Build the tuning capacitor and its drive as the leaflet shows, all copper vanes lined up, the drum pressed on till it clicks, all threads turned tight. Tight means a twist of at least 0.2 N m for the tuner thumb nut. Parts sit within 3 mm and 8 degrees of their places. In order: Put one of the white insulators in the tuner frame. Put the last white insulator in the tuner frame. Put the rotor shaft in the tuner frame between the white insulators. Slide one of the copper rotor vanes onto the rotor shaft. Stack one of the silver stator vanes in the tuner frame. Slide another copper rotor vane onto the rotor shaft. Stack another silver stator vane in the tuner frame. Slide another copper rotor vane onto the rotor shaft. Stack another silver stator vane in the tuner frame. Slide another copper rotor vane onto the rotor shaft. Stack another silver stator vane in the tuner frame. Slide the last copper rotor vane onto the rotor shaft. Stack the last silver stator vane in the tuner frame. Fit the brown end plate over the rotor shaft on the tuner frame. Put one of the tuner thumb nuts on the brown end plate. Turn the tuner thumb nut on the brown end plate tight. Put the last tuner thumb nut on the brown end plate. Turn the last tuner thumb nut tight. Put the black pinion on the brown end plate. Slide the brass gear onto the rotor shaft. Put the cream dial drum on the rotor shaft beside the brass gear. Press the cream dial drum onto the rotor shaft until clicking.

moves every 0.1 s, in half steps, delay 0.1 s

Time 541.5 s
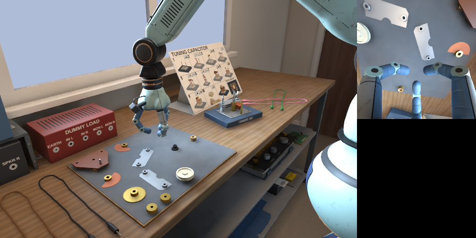C524 R477590418501600500448501586032t500476633i521512633m479512633e539469400

R412520410500486502500
R416520412498490502500
R416520414498492502500
R428526427500494502500
R447532445
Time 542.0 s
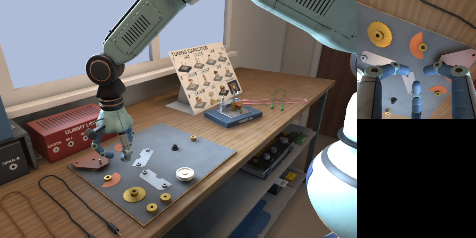C524 R454596394501600500439500579032t500476633i521512633m479512633e525483387

R469530469
R486524486
R496512498
R500506500
hold
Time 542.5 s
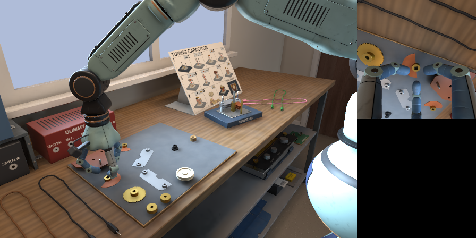C524 R448602388500600500439500579032t500476633i521512633m479512633e519492383

hold
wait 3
R500506500
R502514498
R502524498
R500528498500502500500
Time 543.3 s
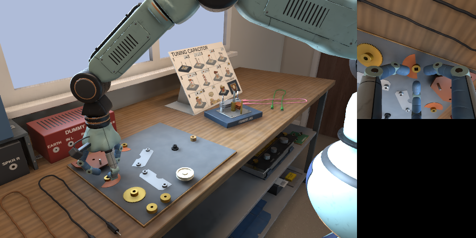C524 R448603388500600500439500579032t500476633i521512633m479512633e519492383

R500522498
R500514500
R500506500
hold
R500504500
